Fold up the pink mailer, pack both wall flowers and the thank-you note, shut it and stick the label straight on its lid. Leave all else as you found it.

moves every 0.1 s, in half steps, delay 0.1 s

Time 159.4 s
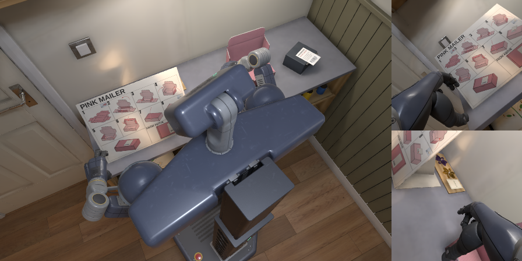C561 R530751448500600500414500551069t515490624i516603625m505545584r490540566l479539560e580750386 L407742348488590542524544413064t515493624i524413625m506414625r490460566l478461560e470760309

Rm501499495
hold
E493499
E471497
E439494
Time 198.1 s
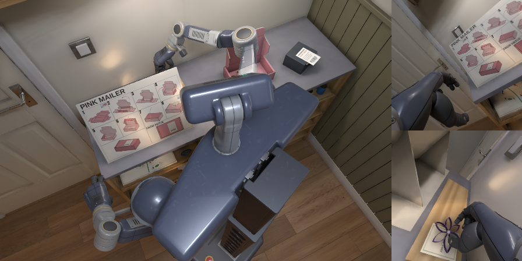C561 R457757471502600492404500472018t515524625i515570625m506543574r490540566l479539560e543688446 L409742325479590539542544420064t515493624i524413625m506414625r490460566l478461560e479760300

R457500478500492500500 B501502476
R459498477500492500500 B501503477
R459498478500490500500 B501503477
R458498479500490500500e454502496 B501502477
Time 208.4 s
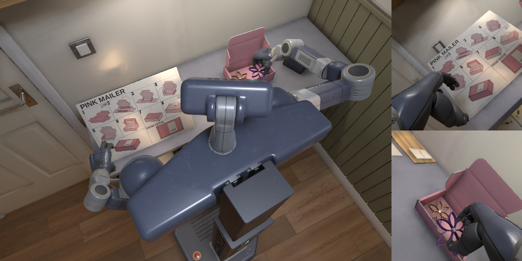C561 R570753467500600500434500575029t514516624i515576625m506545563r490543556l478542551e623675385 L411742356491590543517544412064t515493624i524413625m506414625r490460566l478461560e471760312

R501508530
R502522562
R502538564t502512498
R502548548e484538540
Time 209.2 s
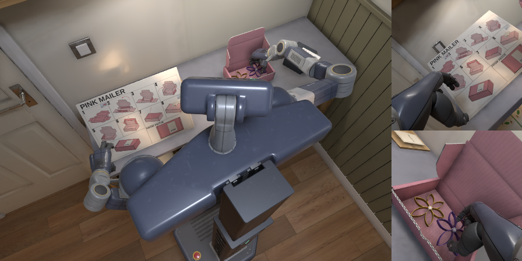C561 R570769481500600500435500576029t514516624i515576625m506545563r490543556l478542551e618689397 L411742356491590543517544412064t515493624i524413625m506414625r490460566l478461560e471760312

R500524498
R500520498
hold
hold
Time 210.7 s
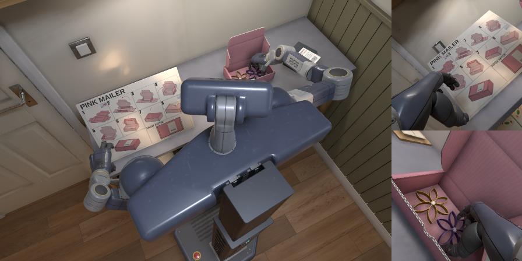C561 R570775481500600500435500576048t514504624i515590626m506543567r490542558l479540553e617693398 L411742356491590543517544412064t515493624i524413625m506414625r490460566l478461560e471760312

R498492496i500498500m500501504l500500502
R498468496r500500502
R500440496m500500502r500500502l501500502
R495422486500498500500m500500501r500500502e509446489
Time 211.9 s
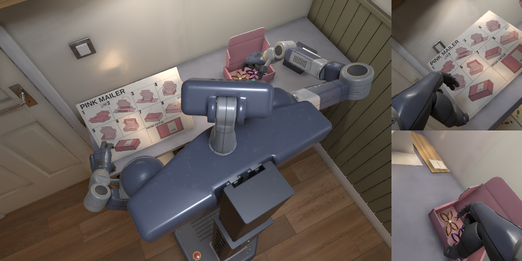C561 R559752461500600500422500563052t515501624i515592625m506543574r490540566l478539560e622675387 L411742356491590543517544412064t515493624i524413625m506414625r490460566l478461560e471760312

R408496458500488500500e470466547
R408494462500486502500e465468551
R407492470500484502500
R407490491500476500500
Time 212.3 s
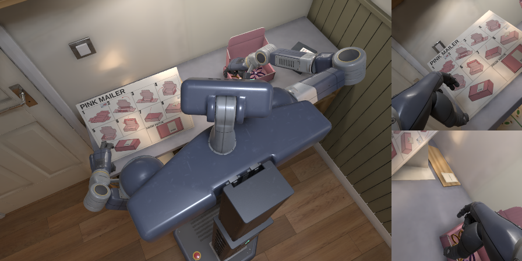C561 R536751451500600500416500554052t515501624i515592625m506543574r490540566l478539560e616668397 L411742356491590543517544412064t515493624i524413625m506414625r490460566l478461560e471761312

R409490510500468500500
R416490528500466500500e452542571
R423490539500464502500e448550567
R426492547500462502500e438552566
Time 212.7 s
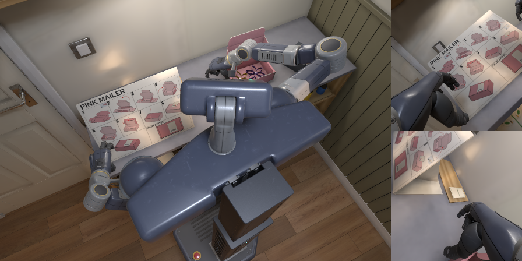C561 R517749453501600500406501535052t515501624i515592625m506543574r490540566l478539560e606672412 L411742356491590543517544412064t515493624i524413625m506414625r490460566l478461560e471760312

R428494551500462500500
R429498559500464500500
R432504565500466500500
R436512570502468500500e394540550
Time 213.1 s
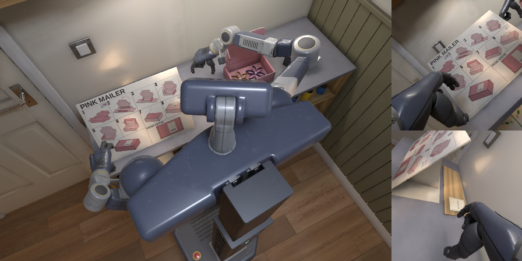C561 R503748464500600499400500510052t515501624i515592625m506543574r490540566l478539560e590684426 L411742356491590543517544412064t515493624i524413625m506414625r490460566l478461560e470761312

R438518570502470502500e385530541
R431522555502470502500
R421526531502470502500
R415528498502474500500
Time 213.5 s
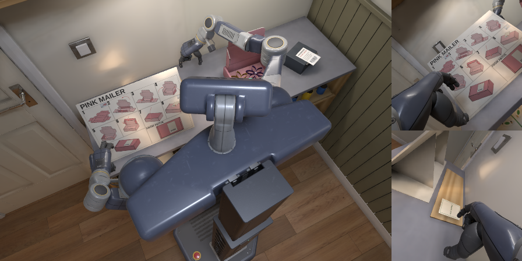C561 R486753480500600499402500482052t515501624i515592625m506543574r490540566l478539560e565692435 L411742356491590543517544412064t515493624i524413625m506414625r490460566l478461560e471760312

R417528470502478500500
R420528457502478502500
R426526457500480502500e421514489
R455516472500488500500
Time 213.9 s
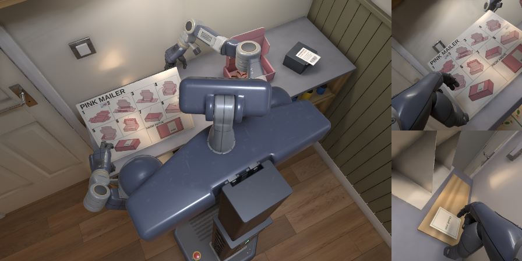C561 R470759477500600499406499466052t515501624i515592625m506543574r490540566l478539560e544697435 L411742356492590543517544412064t515493624i524413625m506414625r490460566l478461560e471760312

R485502489
hold
hold
hold
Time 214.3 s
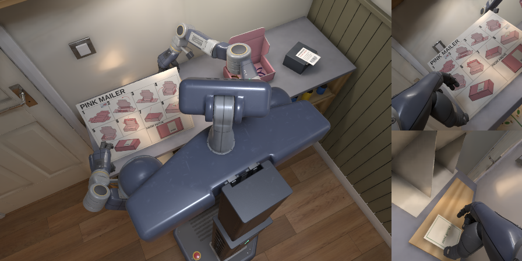C561 R461761472499600499409499459051t515501624i515592625m506543574r490540566l478539560e538698434 L411742356492590543517544412064t515493624i524413625m506414625r490460566l478461560e471760312

hold
R502500498
hold
hold
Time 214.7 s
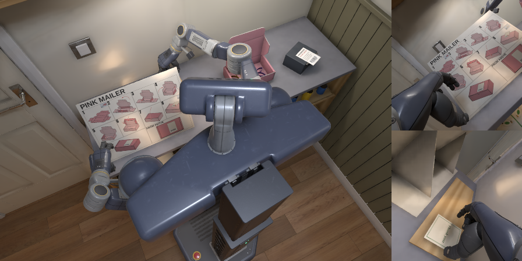C561 R461761472499600499409499459051t515501624i515592625m506543574r490540566l478539560e538698434 L411742356492590543517544412064t515493624i524413625m506414625r490460566l478461560e471760312

hold
R502498498m500500501
Rt500497501i501504501m499501512r500499505l501499501
Rt500492500i504509500m498512532r499501525l502497513
Rt500489499i505511500m498541547r498526550l499509538
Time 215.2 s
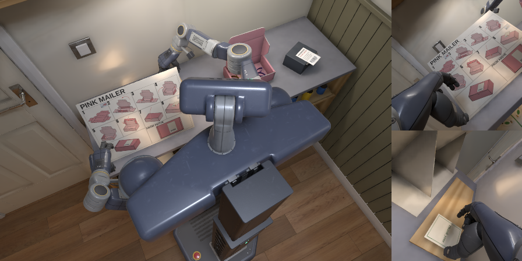C561 R461762473499600499409499459052t515501625i515593625m506543577r490540567l479539560e538698434 L411742356492590543517544412064t515493624i524413625m506414625r490460566l478461560e471760312

Rt500490498i505509499m499554539r497557550l494540547
Rm500546519r499559531l491567528
Rm500528502r499544507l492554507
Rm500513499r500517498l499527495
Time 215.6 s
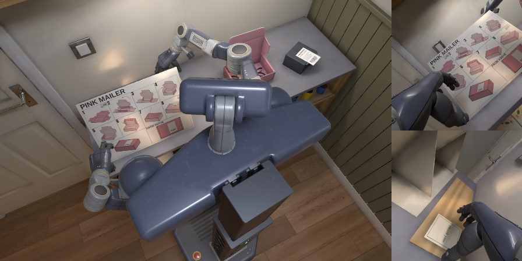C561 R461762473499600499409499459095t515489623i521605624m504593626r487587624l474573610e538698434 L411742356492590543517544412064t515493624i524413625m506414625r490460566l478461560e471760312

Rr500509498l501509495
Rm500503500l501505497
hold
hold
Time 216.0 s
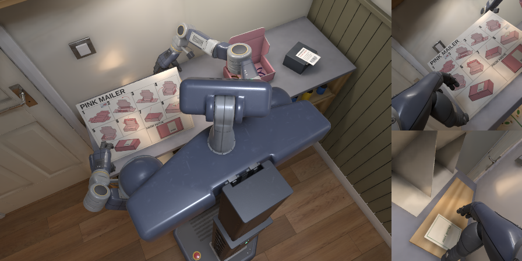C561 R461762473499600499409499459096t515488623i521604625m504606625r487605622l472602604e538698434 L411742356492590543517544412064t515493624i524413625m506414625r490460566l478461560e471760312

R502508496t500509501i500495500m500495500r500495500l500497502
R502518496
R502522496t500507501i500497500m500495500r500495500
R502520496m500495500r500495500l500498501
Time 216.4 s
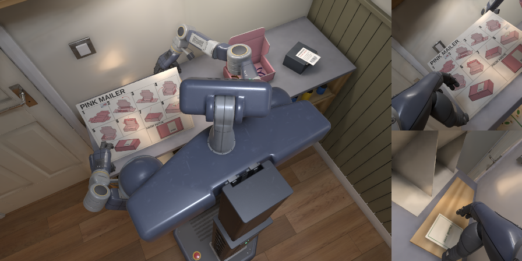C561 R462763472499600499409499459094t515492624i521600626m504604625r488604622l472603603e538699434 L411742356492590543517544412064t515493624i524413625m506414625r490460566l478461560e471760312

R504520496502500502500l500497501
R504520496i500504498m500497500r500497500
R502518496t500504501i500506498m500499500l500498501
R500518496t500513501i500502499m500498500
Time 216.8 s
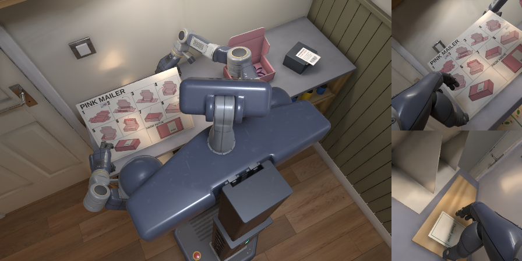C561 R462769472499600500409499459085t515496624i521595627m504598625r488598622l472599605e538702433 L411742356492590543517544412064t515493624i524413625m506414625r490460566l478461560e471760312

R500520498t500499500i500504498m500499500
R502518498t500496499
R502510498
hold
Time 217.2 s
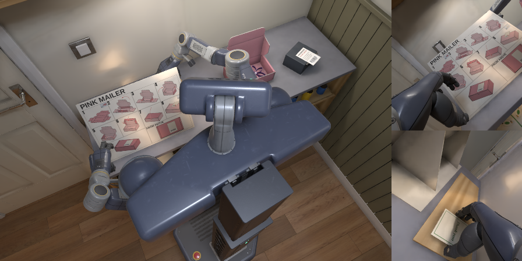C561 R462773472499600500409499459081t515500625i520595627m504596625r488598622l472598606e536704432 L411742356492590543517544412064t515493624i524413625m506414625r490460566l478461560e471760312

hold
Rt500504500i501502498m500496500r500495500l500497502
Rt500512500i501509497m500489500r500488500l501494503
Rt500508501i500504499m500498500r500498500l501498501
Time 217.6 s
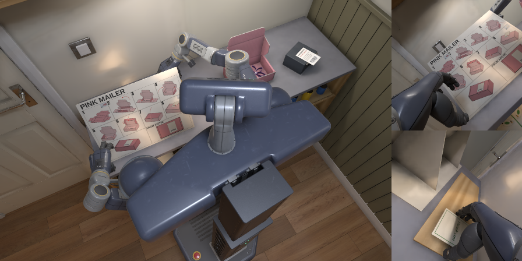C561 R462773472498600500409499459082t515499624i521596627m504595625r488595622l472597606e536704432 L411742356492590543517544412064t515493624i524413625m506414625r490460566l478461560e471760312

Rt501513501i500497501m500497500r500499500l500498501
Rt500509501i500493501m500499500r500501500l500498501
Rt500507500i500495500m500498500r500498500
Rt500504500m500497500
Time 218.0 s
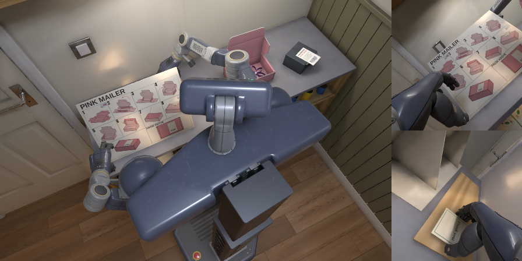C561 R462773472499600500409499459073t515506625i521595627m504592625r488591622l472593608e536704432 L411742356492590543517544412064t515493624i524413625m506414625r490460566l478461560e471760312

hold
Rt500505500r500498500
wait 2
R502498498t500506500m500497500r500499500
Rl500499500
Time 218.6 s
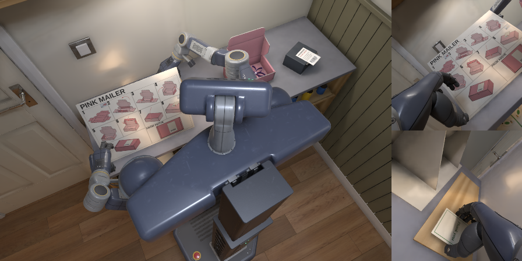C561 R462773472499600500409499459073t515505625i521595626m504591625r488590622l472591608e536704432 L411742356492590543517544412064t515493624i524413625m506414625r490460566l478461560e471760312

R502496498i500499500
R502492496m500496500
R502486498
R504474500
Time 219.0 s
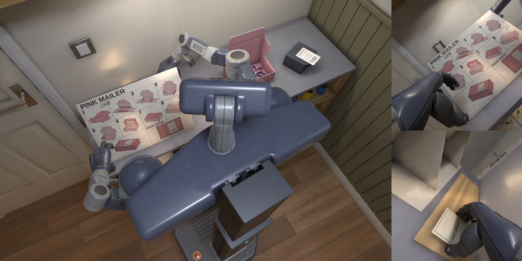C561 R462772472499600500409499459072t515506625i521594626m504591625r488590622l472590609e537704432 L411742356492590543517544412064t515493624i524413625m506414625r490460566l478461560e471760312

R510462501e513476509
R519446506
R527436512498504500500
R542444520498510500500
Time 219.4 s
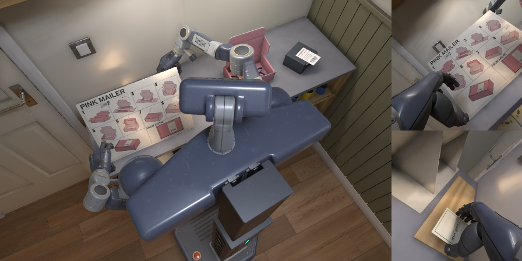C561 R464763473498600500409499459072t515506625i521594626m504591625r488590622l472590608e540699434 L411742356492590543517544412064t515493624i524413625m506414625r490460566l478461560e471760312

R559458531500516500500
R571472534500520500500e563482504
R577478529500524500500e572480501
R577480507500526500500
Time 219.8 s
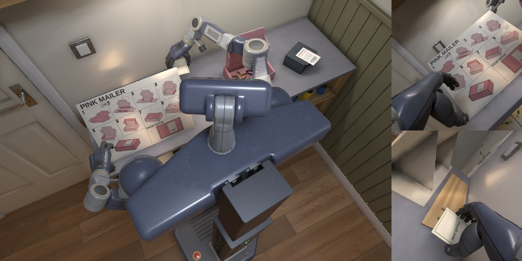C561 R477755480498600500404499471072t515506625i521594626m504591625r488590622l472590608e553695436 L411742356492590543517544412064t515493624i524413625m506414625r490460566l478461560e471760312

R574478479500528500500
R568480454500526500500
R558482436500522500500t498505500e600474469
R554484429500520500500e591466463
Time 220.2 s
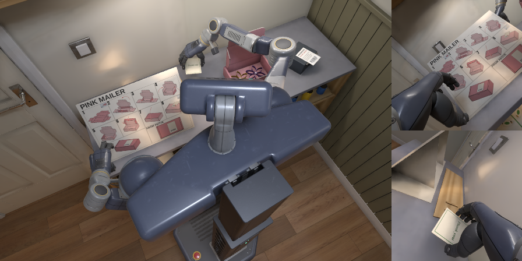C561 R493751474498600500400498491072t515506625i521594626m504591625r488590622l472590608e576691432 L411742356492590543517544412064t515493624i524413625m506414625r490460566l478461560e471760312

R556488431500518500500
R560494434498516500500
R563498440498516500500e568478452
R567502444498514498500e565478446 Le502498502
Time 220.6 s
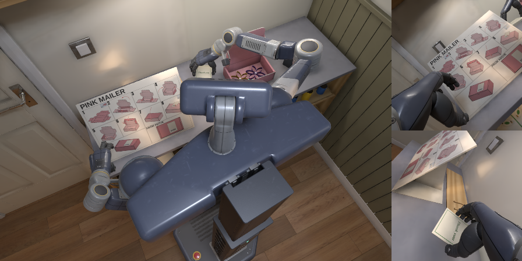C561 R506749460498600501400498505072t514506625i521594626m504591625r488590622l472590608e595685423 L411742356492590543517544412064t515493624i524413625m506414625r490460566l478461560e470761312

R569506445500512498500e561486442
R571508447500510500500e560494434
R574506455500508500500e560496428
R580506471e548506433
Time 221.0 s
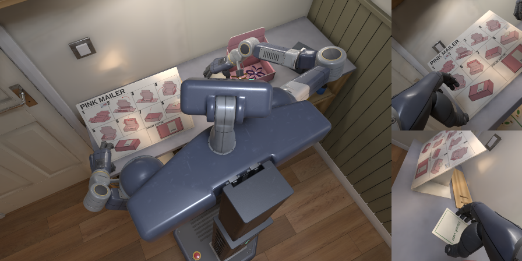C561 R521750449499600501401498514072t514506625i521594626m504591625r488590622l472590608e610681409 L411742356491590543517544412064t515493624i524413625m506414625r490460566l478461560e470761312

R583506490e540516438
R583506510498496500500t500505500e530524451
R581504525498492500500e517524468 Le500500498
R579504533500490500500e508520483
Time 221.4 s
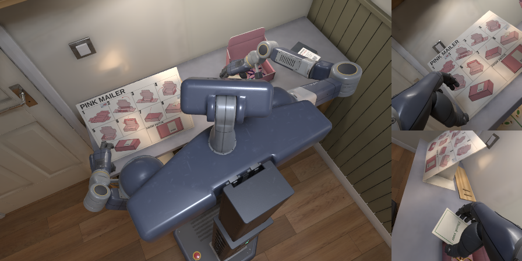C561 R537751448498600501401498515072t514506625i521594626m504591625r488590622l472590608e619684395 L411742356492590543517544412064t515493624i524413625m506414625r490460566l478461560e471760312

R578502535500490498500
R578502535500490498500
R573502531500490500500e498514502
R546502518
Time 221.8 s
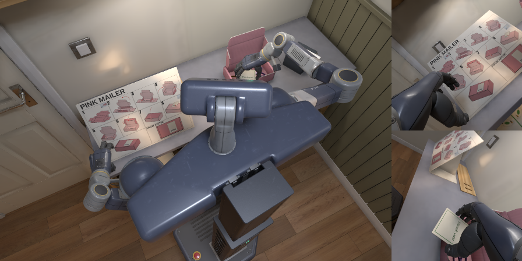C561 R557753456498600500400498506072t515506625i521594626m504591625r488590622l472590608e620689392 L411742356491590543517544412064t515493624i524413625m506414625r490460566l478461560e470761312

hold
hold
hold
hold
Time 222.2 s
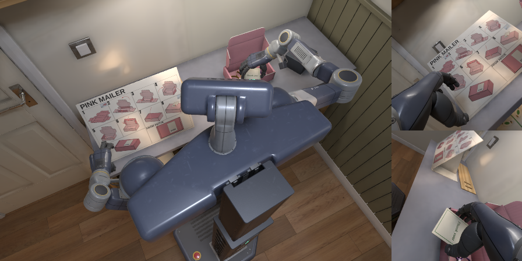C561 R561753458498600500400498505072t515506625i521594626m504591625r488590622l472590608e620690392 L411742356491590543517544412064t515493624i524413625m506414625r490460566l478461560e471760312

R500498498
R498500504500492500500
R495502514500478500500
R490504525500470500500
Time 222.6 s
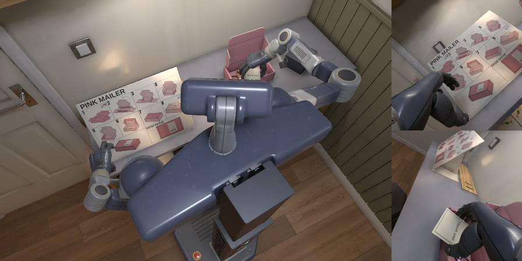C561 R561753459498600500400498500072t515506625i521594626m504591625r488590622l472590608e620690393 L411742356491590543517544412064t515493624i524413625m506414625r490460566l478461560e471760312

R487506533500468500500
R484512542500470498500e454506567
R479518554502476500500e443504576
R479530552502482500500e442516566
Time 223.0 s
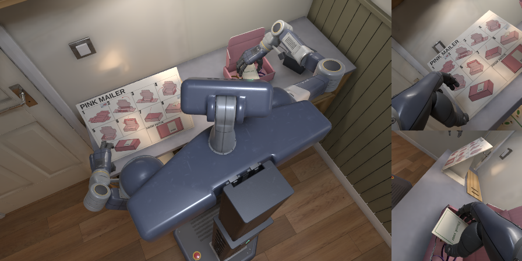C561 R558756468499600500403498477072t515506625i521594626m504591625r488590622l472590608e612692406 L411742356491590543517544412064t515493624i524413625m506414625r490460566l478461560e471760312

R485548534e458528540
R493554515500496498500
R498548502
R498538498502500500500
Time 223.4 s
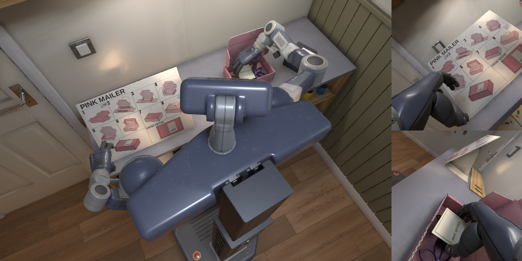C561 R555766475499600499405499470072t515506625i521594626m504591625r488590622l472590608e602697416 L411742356492590543517544412064t515493624i524413625m506414625r490460566l478461560e471760312

R500528498
R500516498
R500506496
hold
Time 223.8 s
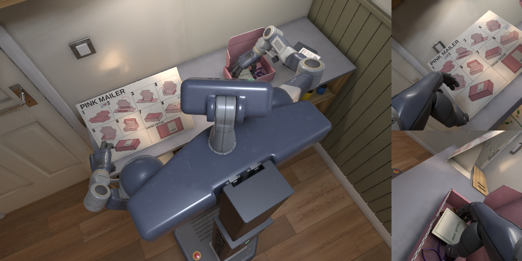C561 R555772475499600500404499471072t515506625i521594626m504591625r488590622l472590608e601701416 L411742356491590543517544412064t515493624i524413625m506414625r490460566l478461560e471760312

hold
hold
Rt500503500m500498500
Rt500501500m500499500r500499500
Rt500498500i500502500m500502500r500502500l500502500
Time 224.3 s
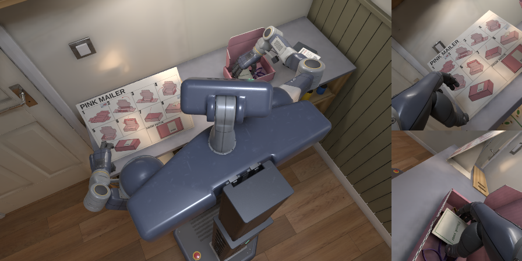C561 R555772475499600500404499471072t515506624i521594626m504591625r488590622l472590608e601702416 L411742356491590543517544412064t515493624i524413625m506414625r490460566l478461560e471760312

Rt500497500i500503500m500503500r500503500l500503499
Rt500496500i500505500m500504500r500505500l500504499
Rt500495500i500501500r500505500l500504498
Rt500495500i500499500m500502500l500505498
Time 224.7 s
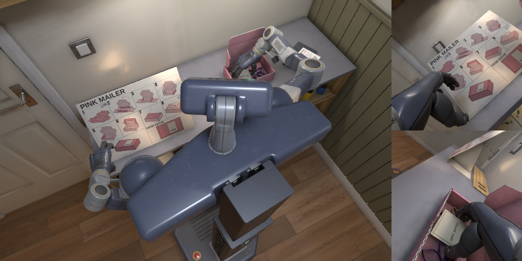C561 R555772475499600500404499471079t515502625i521599626m504595626r488594622l472594607e601702416 L411742356491590543517544412064t515493624i524413625m506414625r490460566l478461560e471760312

Rt500496500i500497500
R500484498l500502499
R500458498e506474501
R501438492500502500500e516464495
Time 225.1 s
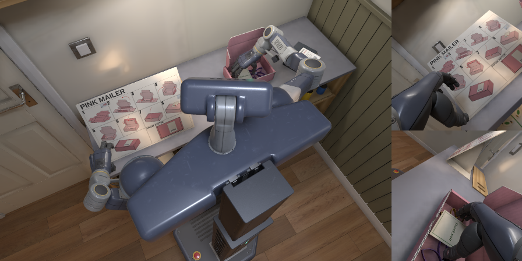C561 R555770475499600500404499471083t515498624i521596626m504596626r487597622l472598606e601701416 L411742356491590543517544412064t515493624i524413625m506414625r490460566l478461560e471760312

R503432484500506500500i500501499e525468484
R509442469500514500500l500499501e539470466
R519458450500526500500e557474441
R516470436500534500500l500499500e563478422
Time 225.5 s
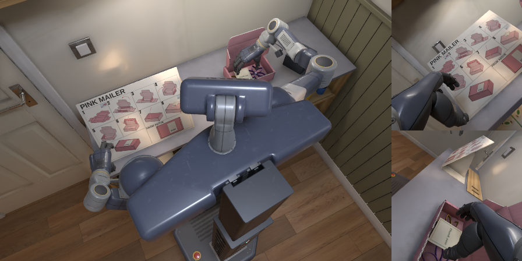C561 R557757470499600500402499478083t515498624i521596625m504596626r487597622l472598606e607694412 L411742356492590543517544412064t515493624i524413625m506414625r490460566l478461560e471760312

R506474435500536500500
R489478443500534502500l500501500
R467482451501534506500l500499501
R452484456501534508500e522484454
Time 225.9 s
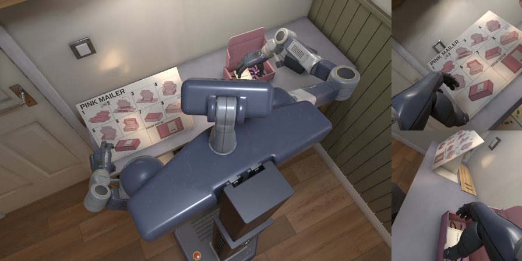C561 R556752458498600501400498505084t515498624i521597625m504596626r488597622l472597606e619689395 L411742356491590543517544412064t515493624i524413625m506414625r490460566l478461560e471760312

R442484459501534510500l501500500e515478464
R440486457501534508500l500501499
R438486458503534508500
R438486460505534510500e501452488
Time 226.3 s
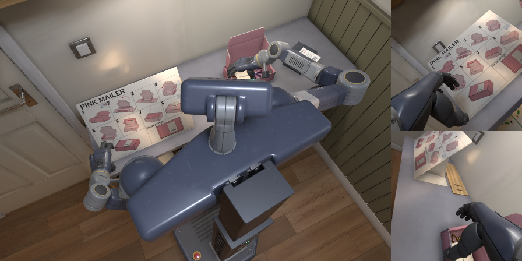C561 R544749449493600503405493531084t515498624i521597625m504596626r488597622l473596607e623685387 L411742356491590543517544412064t515493624i524413625m506414625r490460566l478461560e471760312

R438484462505534510500
R451486468503526508500
R474492482
hold
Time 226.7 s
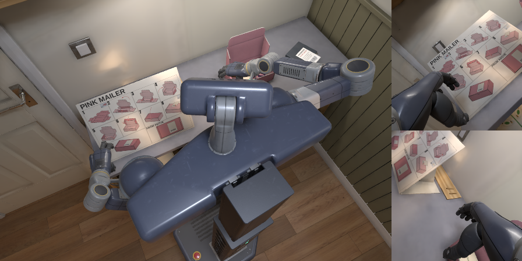C561 R532746442488599507414486549084t515498624i521597625m504596626r488597622l473594607e621671387 L411742356491590543517544412064t515493624i524413625m506414625r490460566l478461560e471760312

hold
hold
B500498500
B499491499
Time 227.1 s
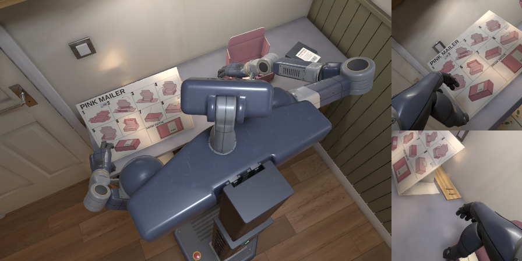C561 R532746442488599507414486550084t515498624i521597625m504596626r488597622l473594607e621670387 L411742356491590543517544412064t515493624i524413625m506414625r490460566l478461560e471760312

B497482497
B496472495
B495463494
B493456493
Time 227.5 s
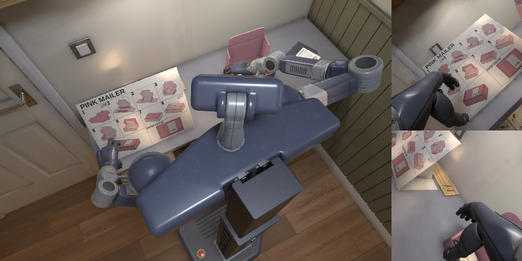C561 R541746445488599507415486550084t515498624i521597625m504596626r488597622l473594607e628670389 L419743360492590543516544412064t515493624i524413625m506414625r490460566l478461560e477760315

B492450492
B492444491
B491440491
B490439491
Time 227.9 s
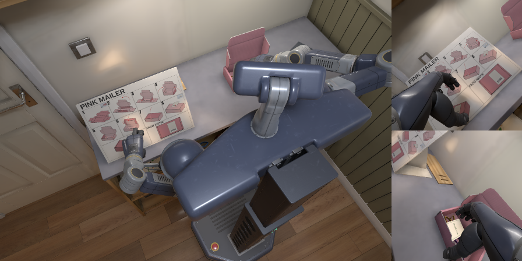C561 R567746453488599508416486553084t515498624i521597625m504596626r488597622l473594607e650671394 L443742371493590543514544411064t515493624i524413625m506414625r490460566l478461560e498760324

B490438490
B491438490
B491440490
B491444491
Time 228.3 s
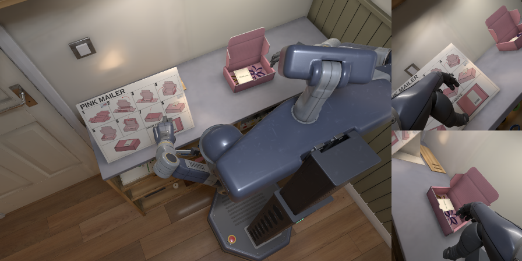C561 R597746461488599508418486555084t515498624i521597625m504596626r488597622l473594607e678671399 L471742383494590543511544411064t515493624i524413625m506414625r490460566l478461560e524760334

R497498496 B492449492
B494455493
B495462494
B495471496
